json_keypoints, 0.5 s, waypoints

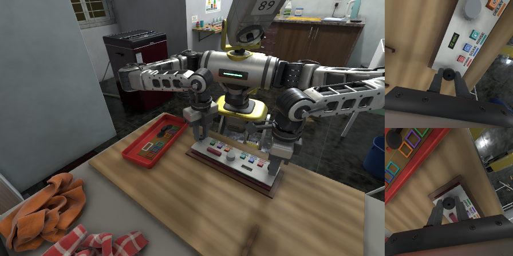R 347 -33 81, 0 0 -100, -86 51 0, 27. L 393 220 81, 0 0 -100, -100 -2 0, 27. Base. Camera 828 184 508, -71 -37 -60, -44 90 -3
{"right": {"points": [347.3, -32.5, 201.2, 367.4, -44.6, 81.2, 326.7, -20.5, 81.3]}, "left": {"points": [393.8, 220.5, 201.2, 369.8, 220.0, 81.3, 417.0, 221.0, 81.1]}, "base": [0.0, 0.0, 0.000]}

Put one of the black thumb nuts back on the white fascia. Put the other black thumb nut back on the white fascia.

{"right": {"points": [347.4, -33.3, 189.3, 366.6, -38.0, 69.3, 328.2, -28.7, 69.3]}, "left": {"points": [393.3, 221.0, 189.5, 374.4, 214.5, 69.6, 411.6, 227.3, 69.4]}}
